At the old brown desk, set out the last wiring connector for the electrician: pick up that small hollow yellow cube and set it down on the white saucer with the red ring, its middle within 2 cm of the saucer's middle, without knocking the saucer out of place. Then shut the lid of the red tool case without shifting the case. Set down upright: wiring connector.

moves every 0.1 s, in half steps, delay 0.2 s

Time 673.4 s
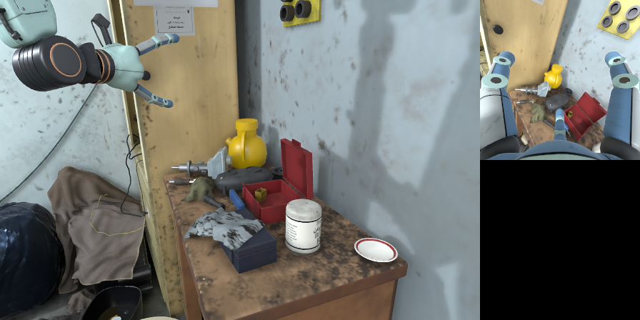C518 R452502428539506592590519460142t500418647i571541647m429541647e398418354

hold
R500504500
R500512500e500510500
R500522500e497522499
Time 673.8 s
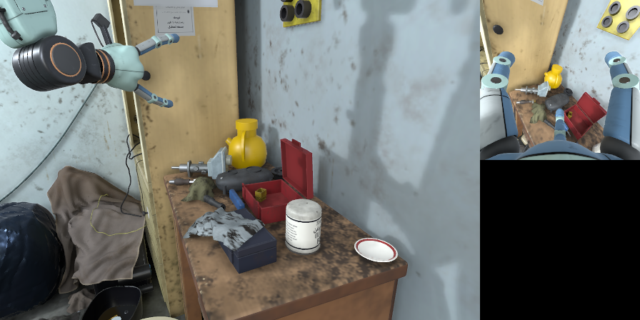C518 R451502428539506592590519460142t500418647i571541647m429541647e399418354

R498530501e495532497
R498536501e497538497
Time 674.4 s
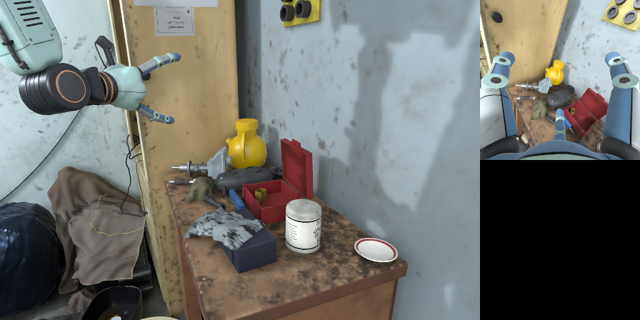C518 R451514428539506592590519460142t500418647i571541647m429541647e400430354

R500538500e499538498
R500542500e502540499
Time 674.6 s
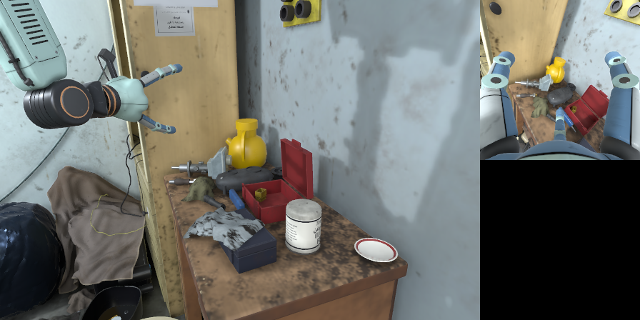C518 R451519428539506592590519460142t500418647i571541647m429541647e400435354

R502542499e504540499
R500542500e504540499
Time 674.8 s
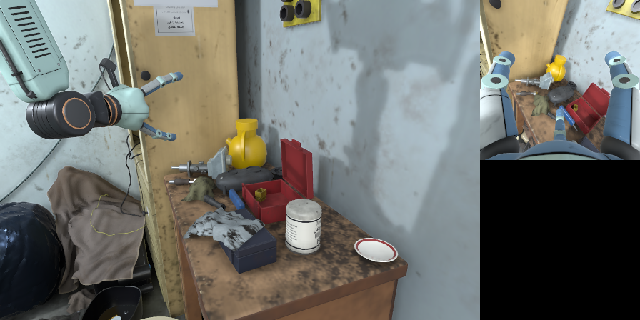C518 R452524428539506592590519460142t500418647i571541647m429541647e400439354

R500540500e504540499
R500542500e504540499
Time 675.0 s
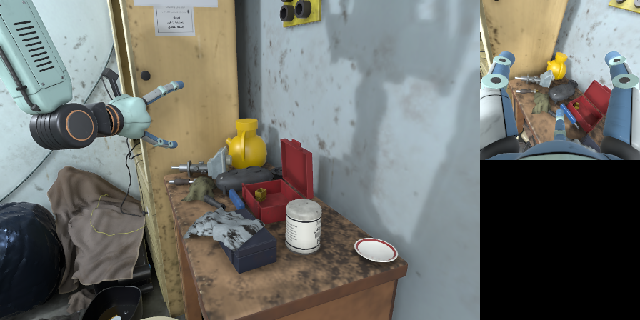C518 R452528427539506592590519460142t500418647i571541647m429541647e401444354

R502538499e501538497
R502540499e503540497
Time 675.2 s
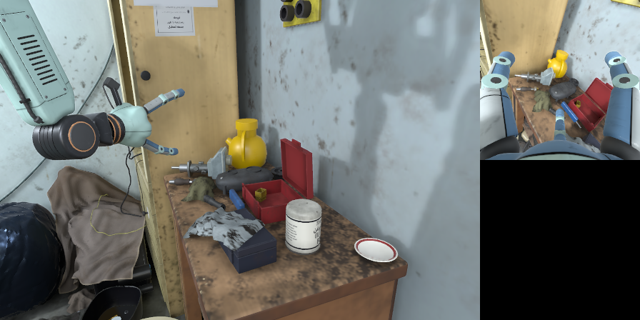C518 R452533427539506592590519460142t500418647i571541647m429541647e401448354

R500540500e501540496
R501542502e501542497
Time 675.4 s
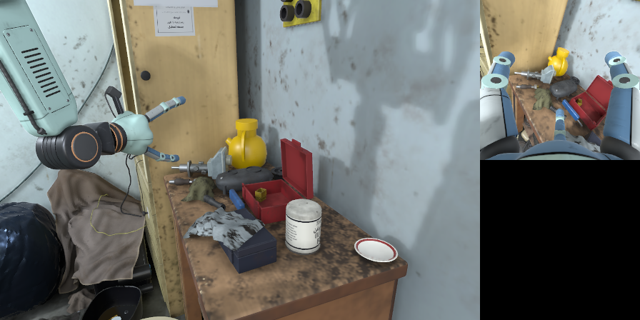C518 R452537427539506592590519460142t500418647i571541647m429541647e402453353

R500542500e503542497
R500540500e503540495
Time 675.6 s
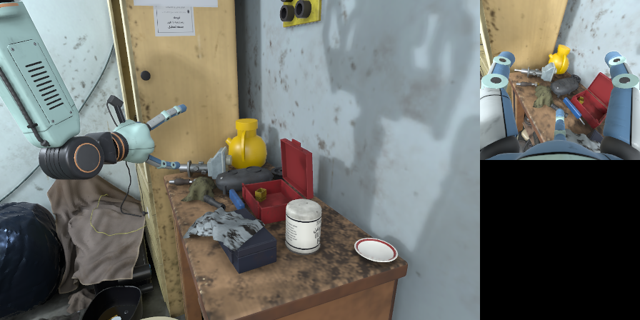C518 R452542428539506592590519460142t500418647i571541647m429541647e402457353

R500540500e501540496
R500540500e503540495
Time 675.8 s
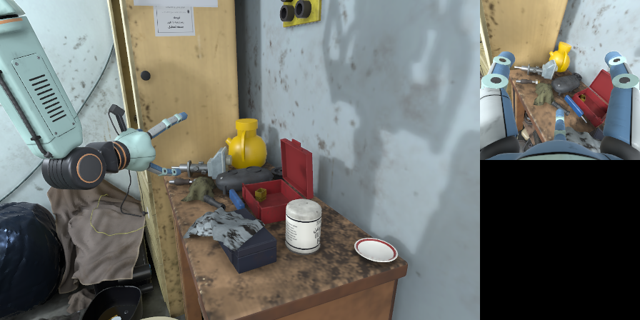C518 R452546428539506592590519460142t500418647i571541647m429541647e402462353

R500538500e503540495
R500538500e503538497
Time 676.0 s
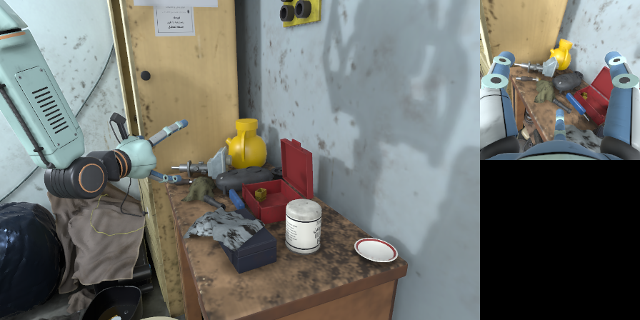C518 R452551427539506592590519460142t500418647i571541647m429541647e402466352

R498534501e501534497
R498528501e497528497
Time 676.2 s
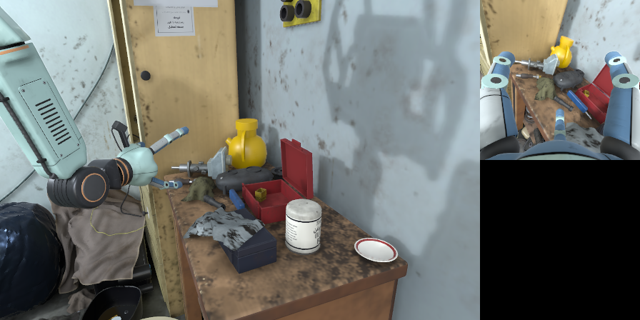C518 R452555427539506592590519460142t500418647i571541647m429541647e403470352

R498518501e499520498
R500510500e502510499
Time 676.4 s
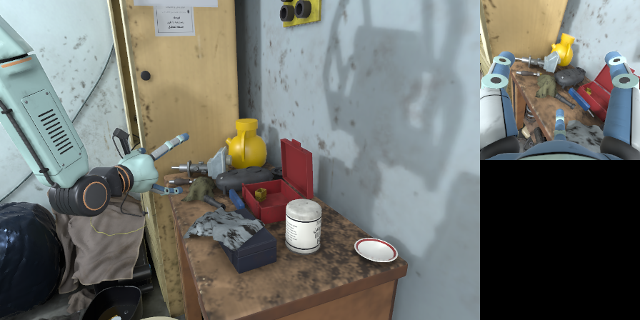C518 R452558428539506592590519460142t500418647i571541647m429541647e402473351

R500504500
hold
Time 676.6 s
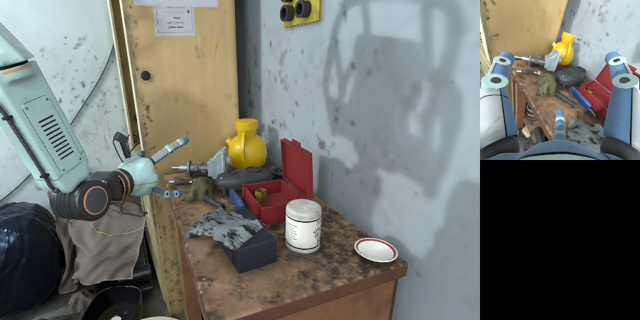C518 R452559428539506592590519460142t500418647i571541647m429541647e402474351

hold
R503498503498500501500t500503500i497498500m503498500
R509496508494498502500t500512500i490494500m510494500
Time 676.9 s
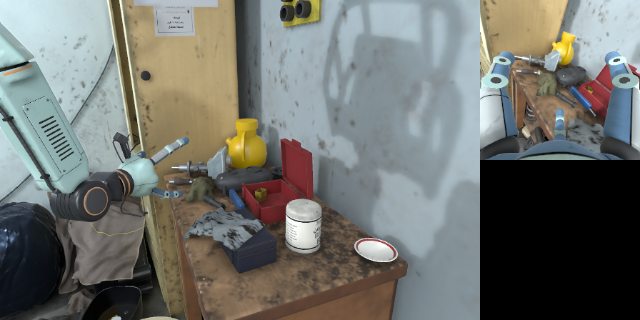C518 R451559428539506592590519460142t500418647i571541647m429541647e403474351

R517492513490496501500i490494500m510494500
R525488519486494502500t500510499i491495499m509495499
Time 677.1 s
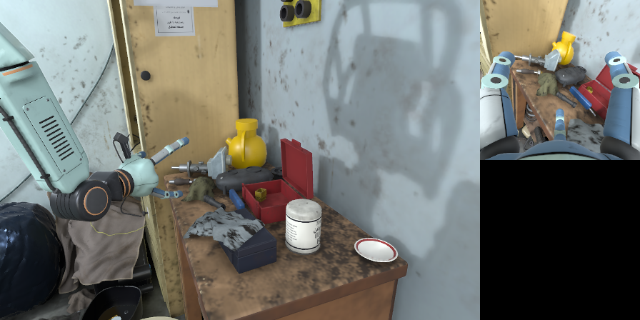C518 R452559428539507592590519460142t500420647i569540647m431540647e401474351

R537488524482494504500t500507499i491495499m509495499
R546490525478494503500t500506500i490495500m510495500
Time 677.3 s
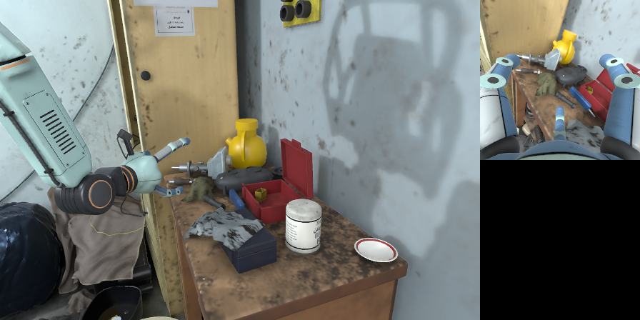C518 R454558430537512592590517461125t500429647i561535647m439535647e399473350

R552492525476492504500t500506500i489494500m511494500
R557496526474492504500t500506500i489494500m511494500
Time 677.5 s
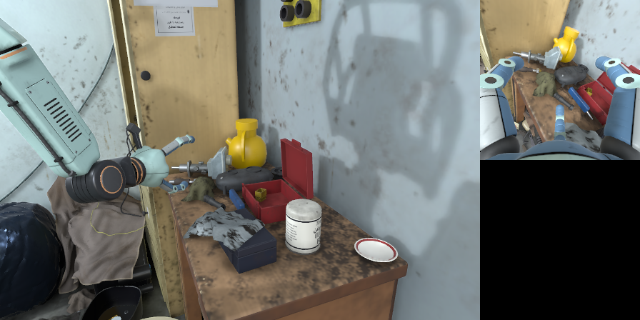C518 R458557433535519592591516462114t500434646i556532646m444532646e398472350

R562500522474492504500t500507500i490494500m510494500
R563504519474492504500t500508500i490494500m510494500
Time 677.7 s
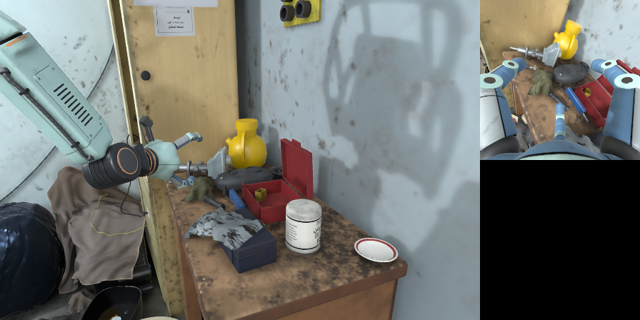C518 R464557435531528591592514464102t500437646i550529647m450529647e399472350

R564506517474494504500t500508500i490494500m510494500
R565510519474494504500t500509500i490494500m510494500
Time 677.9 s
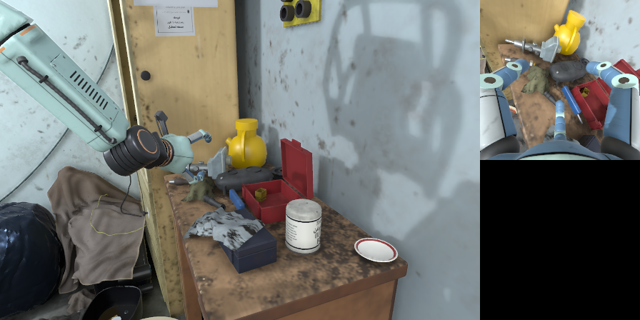C518 R471557438528537589593512466090t500441646i544525647m456525647e401474352

R565512519474492504500t500509500i490494500m510494500
R564512517476492504500t500511500i490494500m510494500
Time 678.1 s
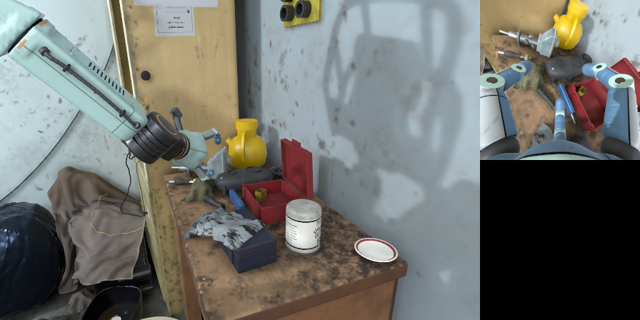C518 R478558439525546585594510467078t500446646i538522647m462522647e404476354

R564514515476492504500t500512500i495497500m505497500
R562516515474492504500t500512500i496497500m504497500
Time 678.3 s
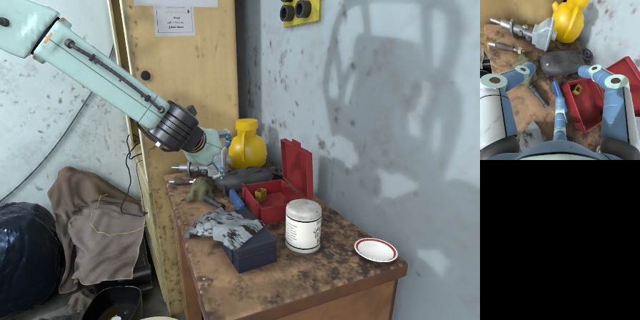C518 R485560441522555581595508469066t500452646i532519647m468519647e409480356

R557516515476494504500t500512500i497498500m503498500
R553516514478494503500t500503500i494497499m506497499
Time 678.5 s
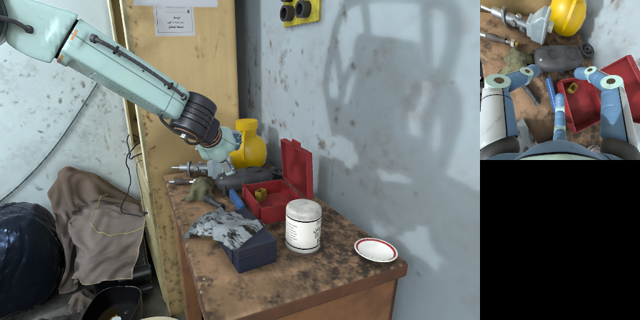C518 R492561443518562576596507471055t500460646i528516647m472516647e414484360

R548516512478494503500t500512496i480489492m520489492
R544518511480494504500t500504499i495497499m505498499
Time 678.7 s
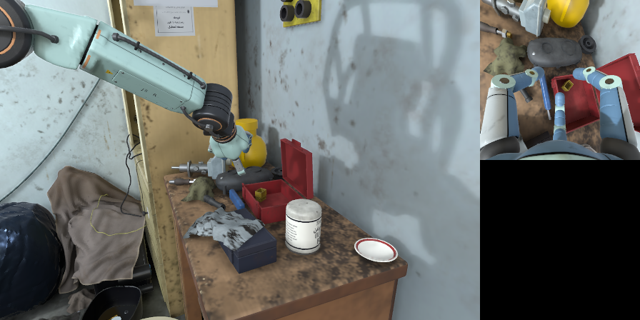C518 R498563444516569570596506473047t500467646i527515647m473515647e419489363

R537516511482494504500t500516495i485491493m515491493
R533516510482494502500t500498502i510506504m490506504
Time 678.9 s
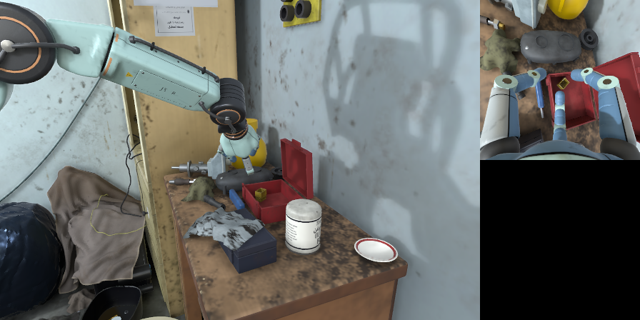C518 R503565445513575565597505475030t500471645i517510643m483510643e423495367

R528516510482496502500
R524516509482496504500
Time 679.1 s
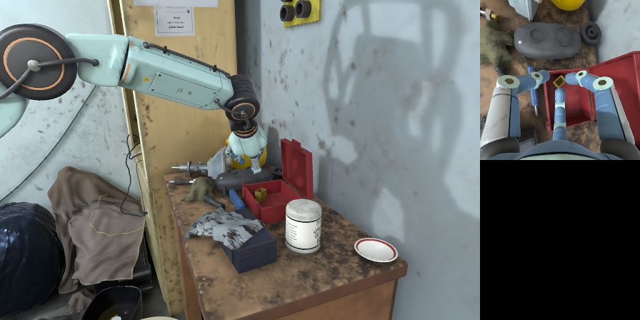C518 R507567446510580560597505477020t500477643i514508642m486508642e427501370

R520514508484494503500
R515514508485494501500
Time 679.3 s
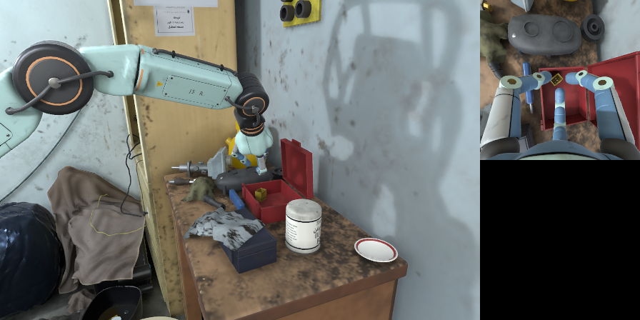C518 R510569447508584554597505478036t500472646i522513646m478513646e430508373

R508512506489498499500m499500500
R503508503494498500500
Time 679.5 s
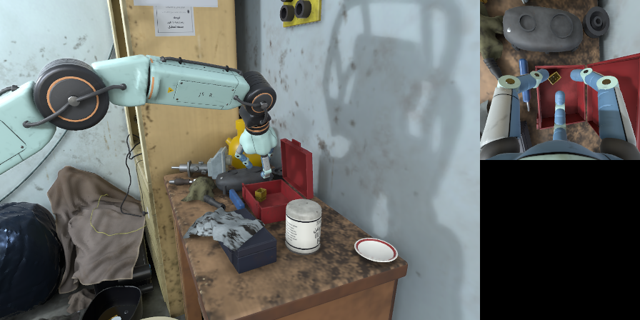C518 R512571447506587549598504480041t500471646i525514647m475515647e432514377

hold
hold
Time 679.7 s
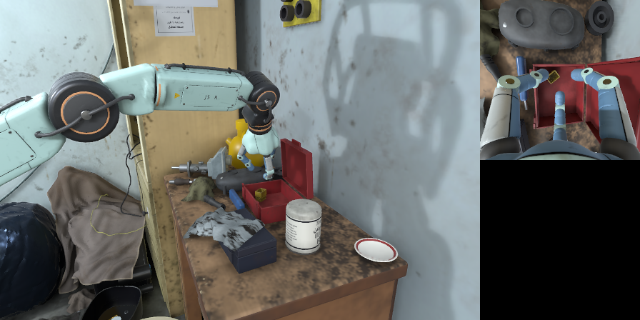C518 R513572448506589546598504481042t500471646i525515647m475515647e433517378

hold
R501506502
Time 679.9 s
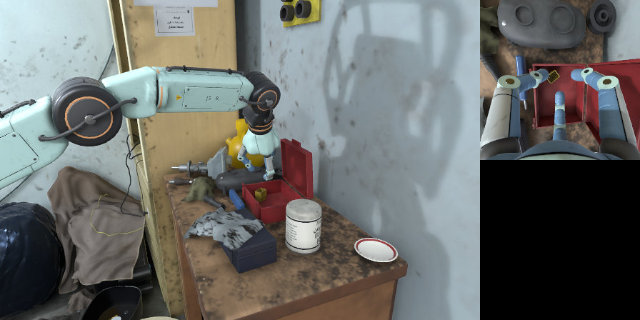C518 R513572448505589545598504481042t500471646i525515647m475514647e433517378

R503516503
R503532503499500503500
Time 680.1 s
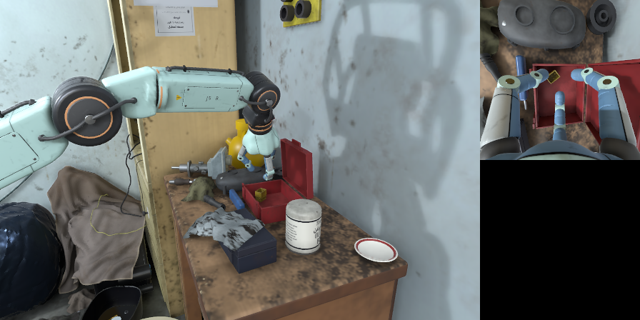C518 R513572448505589545598504481042t500471646i525515647m475514647e433518378

R503544503499500504500
R503550503
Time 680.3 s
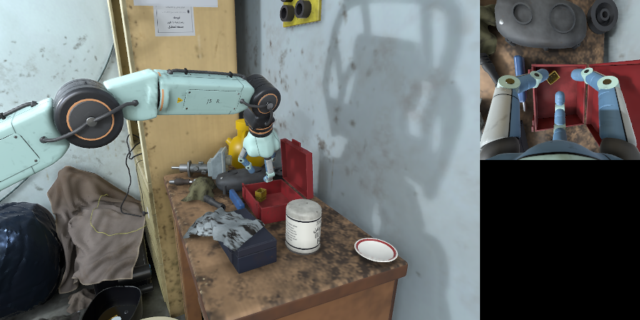C518 R513576448505589545598504481042t500471646i525515647m475514647e434520379

R503548503
R501542502
